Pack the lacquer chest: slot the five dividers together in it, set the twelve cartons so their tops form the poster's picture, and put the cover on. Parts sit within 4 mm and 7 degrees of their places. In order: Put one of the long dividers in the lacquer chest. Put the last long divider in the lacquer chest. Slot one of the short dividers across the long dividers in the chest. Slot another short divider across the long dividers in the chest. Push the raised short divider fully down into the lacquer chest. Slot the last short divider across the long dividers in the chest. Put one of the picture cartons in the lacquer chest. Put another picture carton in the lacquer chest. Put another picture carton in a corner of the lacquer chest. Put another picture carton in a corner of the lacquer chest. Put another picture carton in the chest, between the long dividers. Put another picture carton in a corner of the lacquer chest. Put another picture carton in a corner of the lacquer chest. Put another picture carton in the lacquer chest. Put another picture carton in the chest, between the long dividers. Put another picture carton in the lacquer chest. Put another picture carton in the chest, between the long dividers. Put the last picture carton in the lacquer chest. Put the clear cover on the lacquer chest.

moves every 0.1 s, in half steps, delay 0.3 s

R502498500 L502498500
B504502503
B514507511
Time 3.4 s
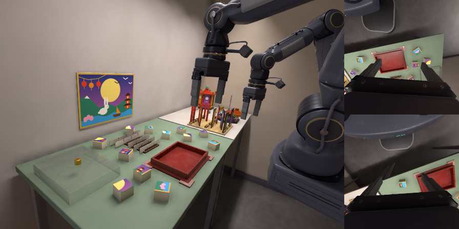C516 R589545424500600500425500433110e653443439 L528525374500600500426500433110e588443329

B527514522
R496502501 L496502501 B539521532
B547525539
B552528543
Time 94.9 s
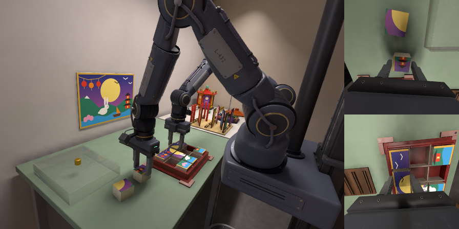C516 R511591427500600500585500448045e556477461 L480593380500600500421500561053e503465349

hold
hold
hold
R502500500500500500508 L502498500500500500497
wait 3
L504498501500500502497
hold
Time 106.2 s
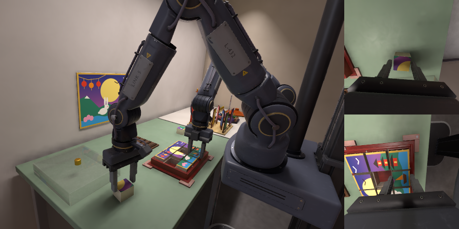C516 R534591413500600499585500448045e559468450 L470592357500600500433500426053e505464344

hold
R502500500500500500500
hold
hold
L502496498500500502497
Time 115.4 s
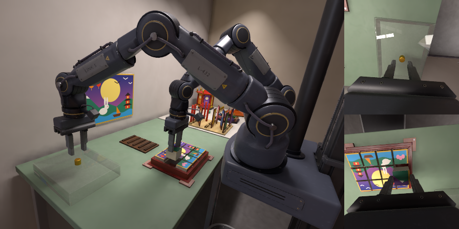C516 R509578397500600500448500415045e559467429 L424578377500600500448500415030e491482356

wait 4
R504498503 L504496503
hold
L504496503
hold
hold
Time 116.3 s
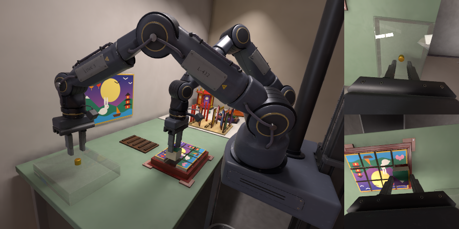C516 R509577398500600500448500415045e559467429 L424577377499600500448500415029e491482357

R502512500
R502524500
R502526502
R502520502
R504518501
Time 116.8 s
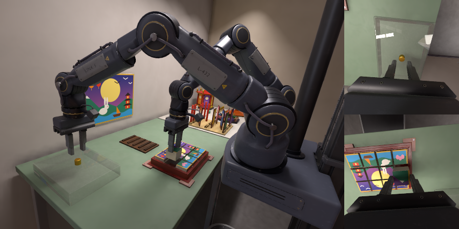C516 R509579398500600500448500415045e558469429 L424577377499600500448500415029e491482357

R504516501
R502518500
R502520500
R502520500
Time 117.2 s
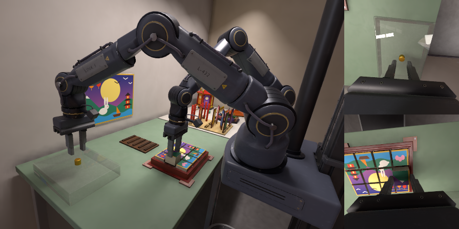C516 R509584398500600500448500415045e557471428 L424577377499600500448500415029e491482357

R504518503
hold
R502502500
hold
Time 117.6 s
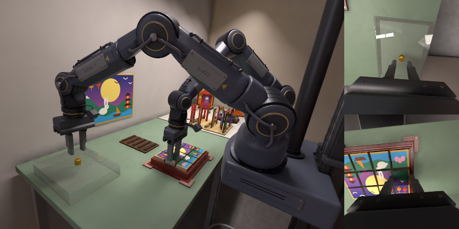C516 R509588398500600500448500415045e555473427 L424577377499600500448500415029e491482357

hold
R502498500500500500508
hold
hold
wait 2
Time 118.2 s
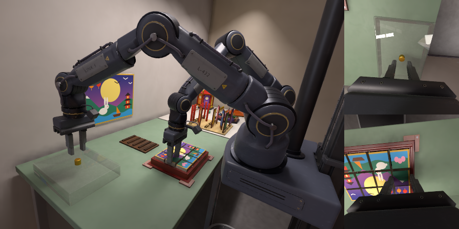C516 R509589398500600500448500415045e555474427 L424577377499600500448500415029e491482357

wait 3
R504498501
R504490501
R504476501
R505456505
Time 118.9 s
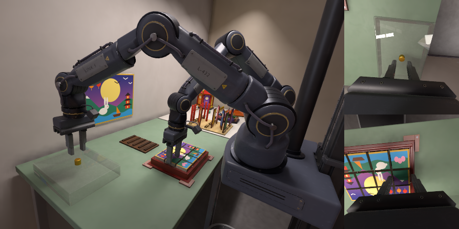C516 R509589398500600500448500415053e555474427 L424577377499600500448500415029e491482357

R512438516
R523430536
R536436558
R549452580 L504498501
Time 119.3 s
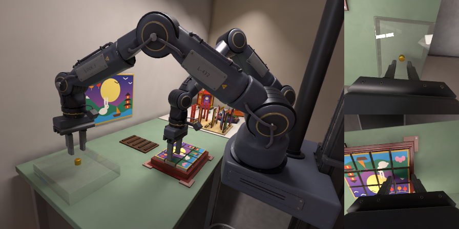C516 R509583398500600500448500415053e559468429 L424577377499600500448500415029e491482357

R556474589
R559488595
R561496597
R561498597
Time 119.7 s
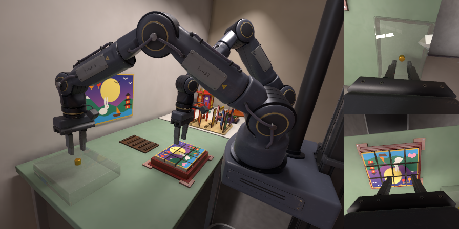C516 R517571411500600500448500415053e569458440 L424577377500600500448500415029e491481357

R561500597
R559500595e544484563
R559502595
R560504593
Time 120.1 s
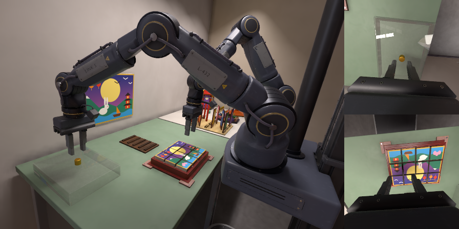C516 R528571429500600500448500415053e576453449 L424577377500600500448500415029e491482357

R560508593
R556512589
R549512580
R536510558
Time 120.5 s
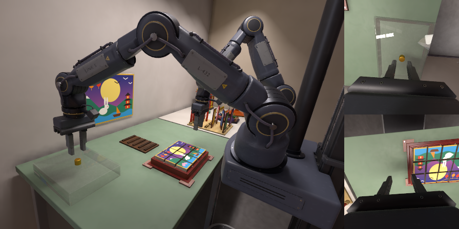C516 R542571451500600500448500415053e589449464 L424577377500600500448500415029e491481357

R524506534
R512502516
hold
hold
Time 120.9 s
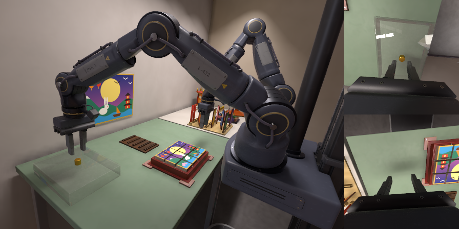C516 R551574465500600500448500415053e594450470 L424577377499600500448500415029e491481357

hold
L502514500
L502530500
L502540498
L502538498
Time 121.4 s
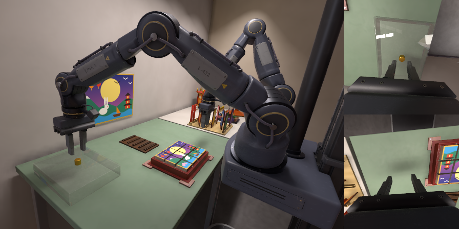C516 R551574466500600500448500415053e594449470 L424577377499600500448500415029e491482357

L504532499
L502522500498500500491
L502510500
R502500500
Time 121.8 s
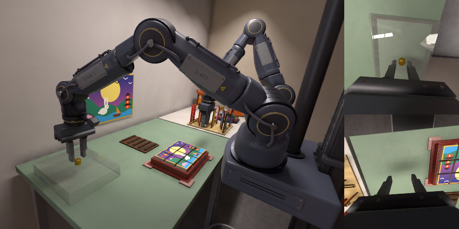C516 R551574466500600500448500415053e594449470 L425586377500600500448500415029e489486357

hold
L502498500502500500491
L502498500502500500491
L502498500500500500500
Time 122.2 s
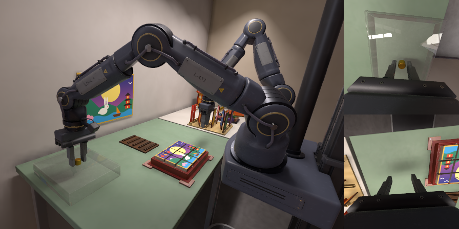C516 R551574466500600500448500415053e594450470 L424588377500600499448499415020e488487358

L502498500500500500491
L502496500
L504488501
L506478501500502500500
L515456506500506500500
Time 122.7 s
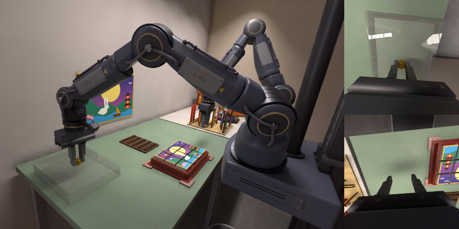C516 R551574466500600500448500415053e594450470 L424588377500600500448500415019e488487358

L529440512500514500500
L554428522500524500500
L574432531500534500500
L590448537500542500500e549434485
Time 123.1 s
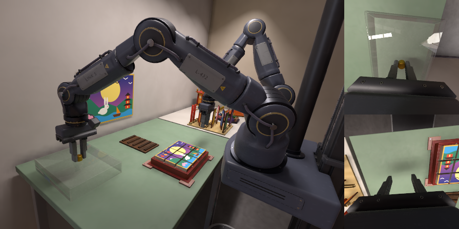C516 R551574466500600500448500415053e594450470 L427581378500600500444500417019e491481357

L597466540500546500500
L601484540500548500500
L599492540500546500500
L602498538500546498500
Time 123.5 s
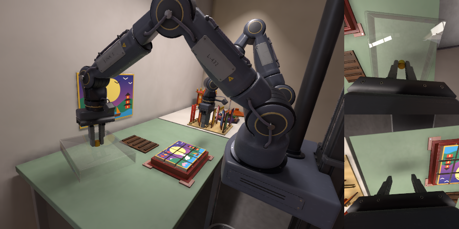C516 R551574466500600500448500415053e594450470 L444571385499600500423500436019e501467354

L599498540500546498500
L599498540500546500500
L599496540500546500500
L601496540500548500500
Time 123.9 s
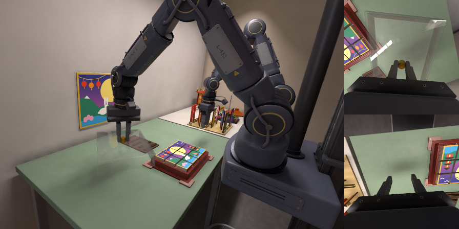C516 R551574466500600500448500415053e594450470 L462570392500600500408500462019e507461353

L600498538500546500500
L600498538500546500500
L601500540500546498500
L597502540500546498500
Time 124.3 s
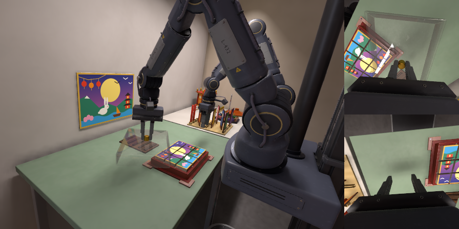C516 R551574466500600500448500415053e594450470 L485570401499600500400499499019e514455355

L598508538500546500500
L590510535500542500500
L580510531500536500500
L559508522500526498500
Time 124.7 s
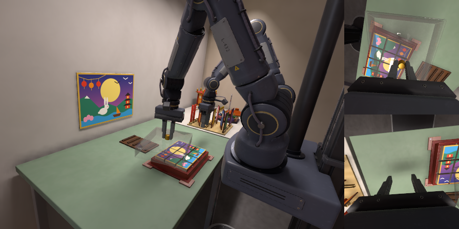C516 R551574466500600500448500415053e594450470 L506571409499600500406499533019e517453360

L537504513500516500500
L516502504500508500500
L506498501
hold
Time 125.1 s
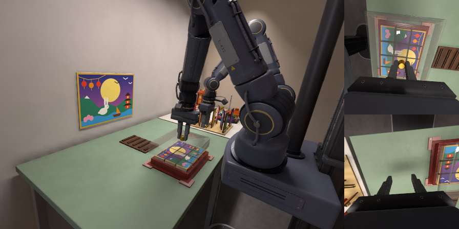C516 R551574467500600500448500415053e594450470 L518573414500600500414500551019e518453366

hold
hold
hold
L500498498
L498500498
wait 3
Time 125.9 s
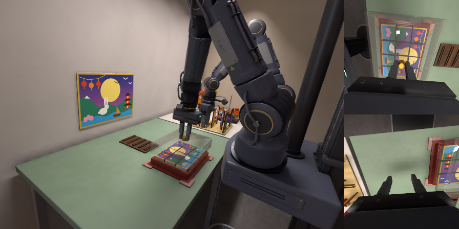C516 R551574467500600500448500415053e594450470 L519574414500600500415500552019e518453366

L502510500
L502524500
L502526498
L502520498
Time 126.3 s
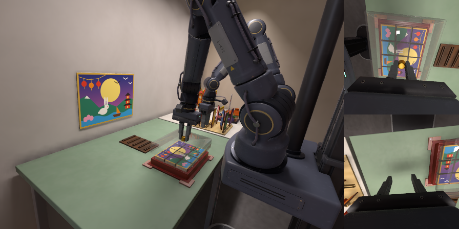C516 R552574466500600500448500415053e594450470 L518575414500600500415500552019e517454367

L502516498
L502516498
L502518498
L502522500
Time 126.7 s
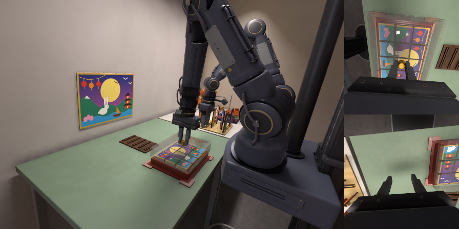C516 R551574467500600500448500415053e594450470 L519580414500600500415500552019e515456371

L502524498
L502522500
L502512498
hold
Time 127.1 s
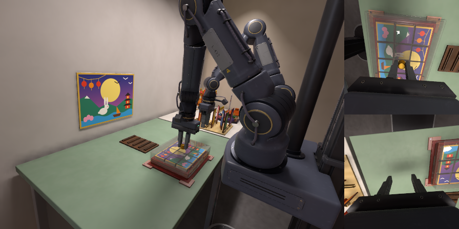C516 R551574467500600500448500415053e594450470 L519585414500600500415500552019e514458376

hold
hold
L500500500500500500511
hold
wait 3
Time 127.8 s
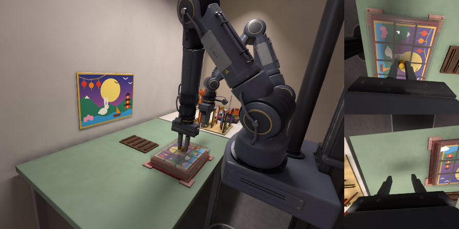C516 R552574467500600500448500415053e594450470 L519586414500600500415500552019e513459377

hold
L502498498
L502490498
L502480498
L499464496
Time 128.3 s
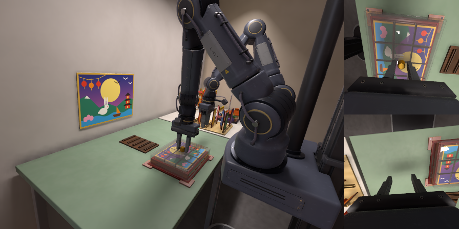C516 R551574467500600500448500415053e594450470 L519587414500600500415500552030e513459377

L495450489
L487434474
L478428458
L466432439
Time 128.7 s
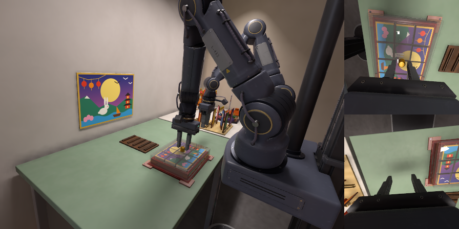C516 R551574467500600500448500415053e594450470 L518581414500600500415500552030e515456370

L456442423
L451460414
L451476414
L458496423
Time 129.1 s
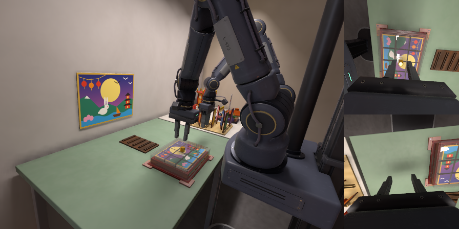C516 R552574467500600500448500415053e594450470 L513567404500600500415500552030e523449351

L463506434
L474510454
L484508469
L494504485
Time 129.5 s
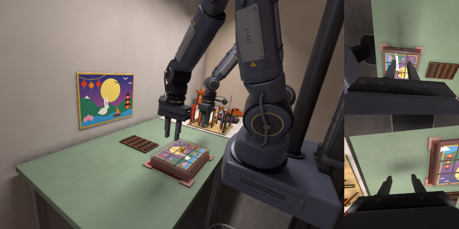C516 R551574466500600500448500415053e594450470 L503564387500600500415500552030e529447341

hold
hold
hold
hold
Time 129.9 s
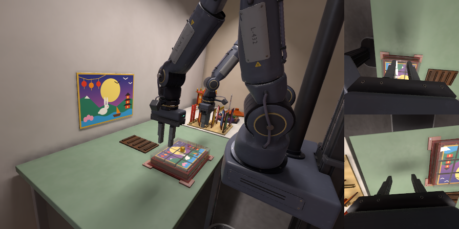C516 R551574466500600500448500415053e594450470 L499565382500600500415500552030e529448340

hold
hold
hold
hold
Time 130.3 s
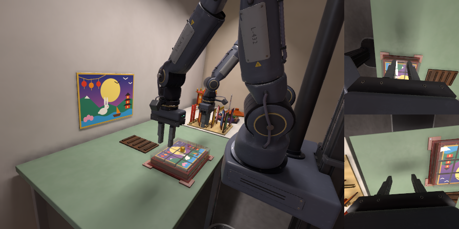C516 R551574466500600500448500415053e594450470 L499565382500600500415500552030e529448340

hold
hold
hold
hold
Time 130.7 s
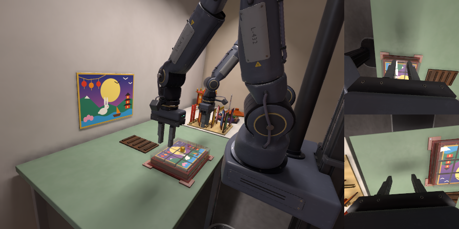C516 R551574466500600500448500415053e594450470 L499565382500600500415500552030e529448340

done
